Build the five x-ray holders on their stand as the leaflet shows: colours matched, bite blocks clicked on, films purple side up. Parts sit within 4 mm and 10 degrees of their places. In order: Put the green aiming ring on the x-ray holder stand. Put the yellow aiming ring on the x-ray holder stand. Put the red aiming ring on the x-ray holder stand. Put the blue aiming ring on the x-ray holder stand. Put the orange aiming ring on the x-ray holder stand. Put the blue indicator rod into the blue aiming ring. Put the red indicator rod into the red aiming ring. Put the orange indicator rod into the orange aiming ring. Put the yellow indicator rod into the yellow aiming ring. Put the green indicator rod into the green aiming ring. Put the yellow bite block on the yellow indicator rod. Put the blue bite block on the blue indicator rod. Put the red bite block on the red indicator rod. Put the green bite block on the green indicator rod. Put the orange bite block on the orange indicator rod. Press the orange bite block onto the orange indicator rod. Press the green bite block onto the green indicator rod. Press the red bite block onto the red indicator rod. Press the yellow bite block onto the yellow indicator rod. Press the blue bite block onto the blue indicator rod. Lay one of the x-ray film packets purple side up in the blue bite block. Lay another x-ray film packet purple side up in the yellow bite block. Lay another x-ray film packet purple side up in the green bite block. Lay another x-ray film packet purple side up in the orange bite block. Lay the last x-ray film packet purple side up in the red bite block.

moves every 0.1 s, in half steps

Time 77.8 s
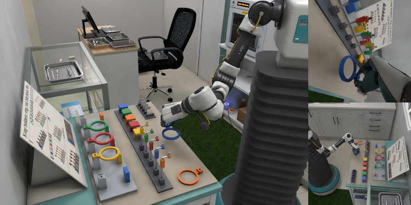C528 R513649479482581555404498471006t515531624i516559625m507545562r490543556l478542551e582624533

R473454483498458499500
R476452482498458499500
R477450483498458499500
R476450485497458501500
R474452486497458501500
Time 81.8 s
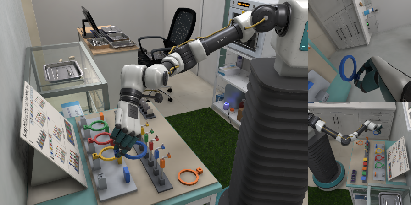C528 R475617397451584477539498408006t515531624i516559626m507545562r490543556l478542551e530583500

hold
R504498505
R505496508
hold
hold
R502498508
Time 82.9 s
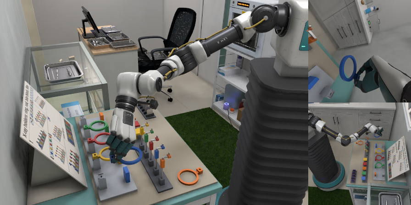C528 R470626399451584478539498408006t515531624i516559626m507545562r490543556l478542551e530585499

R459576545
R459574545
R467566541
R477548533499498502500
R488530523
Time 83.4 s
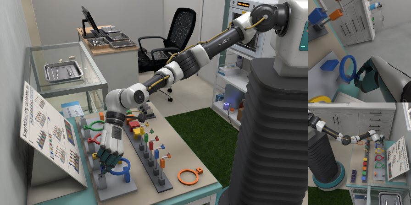C528 R460644407451584477539497408006t515531624i516559626m507545562r490543556l478542551e533588494

R497512517
R503502514500502500500
hold
R506492509
hold
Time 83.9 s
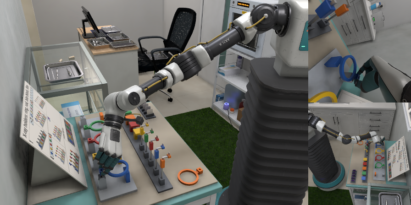C528 R459646409451584477540497408006t515531624i516559626m507545562r490543556l478542551e533588492

hold
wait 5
R509492508i503486495
hold
hold
hold
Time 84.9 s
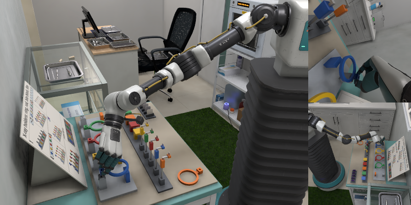C528 R459646408451584477539497408006t515531624i517559626m507545562r490543556l478542551e533588493

hold
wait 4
R505498510497502501500
R505500510494504501500
R504504512492504502500
R504504512492504502500
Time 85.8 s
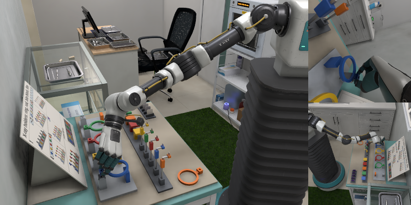C528 R459647409451583475538495408006t515531624i517559626m507545562r490543556l478542551e533589494

R504506509494504501500
R506508509t503514496i501486495
R506506506
R503500507
R503496507
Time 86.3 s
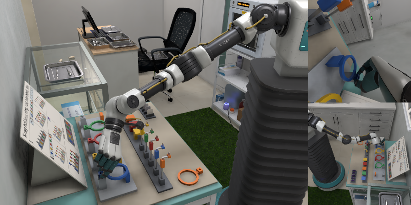C528 R458649409450583474537493407006t516531624i516559626m507545562r490543556l478542551e534589492

hold
R507494507499500502500
hold
hold
Rt501510497i501490496
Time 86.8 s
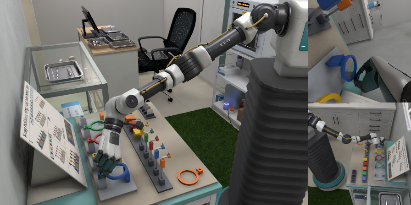C528 R458649408450583473537493408006t516531624i516559626m507545562r490543556l478542551e534589491

Rt500503499i500496499
Rt500499500i500501500
Rt500497500i500503500
Rt500496500i500505500
R508494510t499494500i499509500m500499505r500498504l501498503
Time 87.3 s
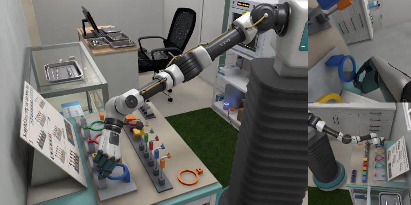C528 R457650408450583473537493407011t516528624i516562625m507545562r490543556l478542551e534589491

Rt499497500i499507500m500499504r500499503l500499502
Rt499500500i499503500m499499507r500498506l501498505
Rm499500504r500499504
Rr500500504
R509494508i500499500m500500502r500500502l500500502
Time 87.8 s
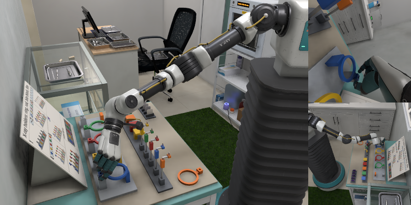C528 R457650408450583473537493407016t515525624i515569626m506544569r490541562l479539557e534589491

Rm500500502r500500502
Rm500500502r500500502l500500502
Rm500500502r500500502
R510484511m500500502r500499501
R511466512m500500502r500499501
R513456513498508499500t500488500i500512499m500500502
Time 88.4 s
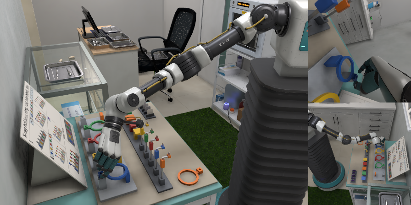C528 R458646409450583474537493407016t515525624i515569626m506543573r490540566l478539559e533589493

R519456512498520496500t500476501i500523500
R521466508495530492500t500472500i500527500
R523474505494536491500
R521478504494540491500
R522480502493542489500
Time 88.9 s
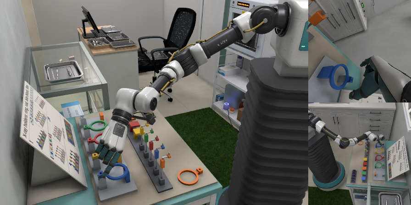C528 R462640409451585484511488401060t515496624i515598626m506543574r490540566l478539559e532589505

R519480503493542489500i500501500
R519482503493542489500
R518484505495542490500
R519482503495542490500
R518480502494540491500
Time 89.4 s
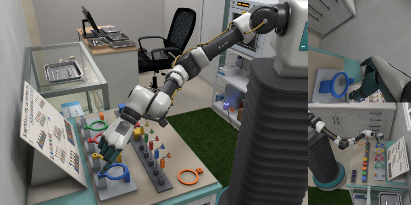C528 R466637408456590496475484404061t515495624i515598626m506543574r490540566l478539559e535594505

R518482502494540491500
R517484503495542490500
R518482502493542489500
R518482502493540489500
R517482503495540490500
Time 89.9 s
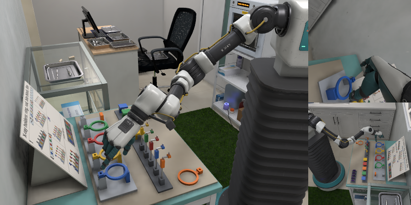C528 R470634408465594505443483419061t515495624i515598626m506543574r490540566l478539559e539598500

R516484505495540490500
R517484503495540490500
R517484503495540490500
R517482503495540490500
R517482503496540488500
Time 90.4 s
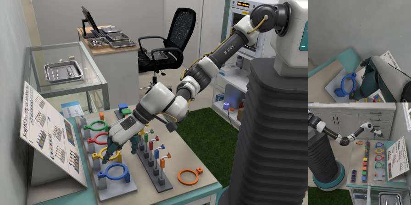C528 R474631408476596510420486441061t515495624i515598626m506543574r490540566l478539559e543601490

R517482503496540488500
R516482505495540490500
R517484506495540490500
R516484505495540490500
R517484503495540490500
